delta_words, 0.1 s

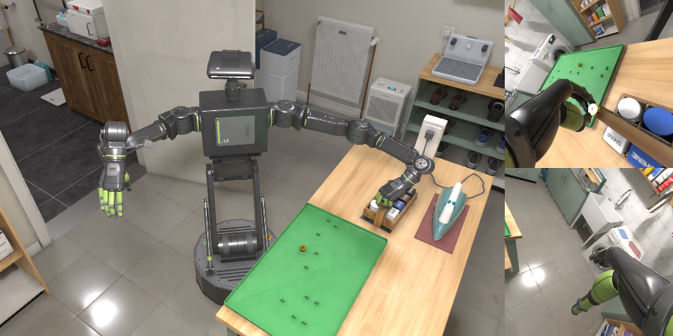R -411 906 920, 0 100 0, -4 0 -100, 96, tips 15 -12 123, 21 106 124, 4 106 125, -13 107 122, -28 104 102. L 528 1129 1124, -2 100 -3, 96 3 26, 4, tips 5 -39 121, 25 -63 126, 6 -55 123, -10 -43 56, -22 -42 51. Base. Camera 1256, 0 64 77, 100 0 0

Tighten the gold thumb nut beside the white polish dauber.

R right 1 up 1 away 1t500500500 L right 3 down 1 away 5 tipaway 1 close 4t510495500i498508498m500499500r500500501l500500501 B500500500
